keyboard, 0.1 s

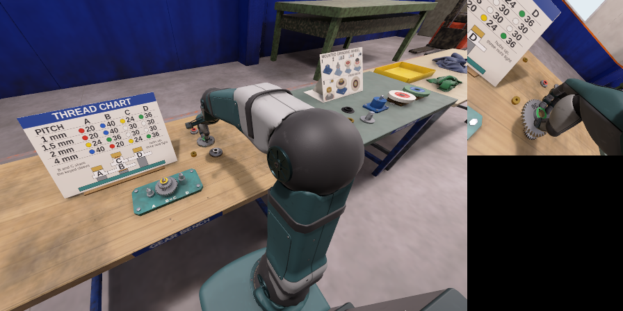R -115 438 556, 0 100 0, -43 0 91, 20, tips 15 31 123, 22 66 125, 4 65 124. Base. Camera 1446, 0 70 72, 100 0 0

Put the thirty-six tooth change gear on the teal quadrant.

> a12 r1 s21 q2 x15
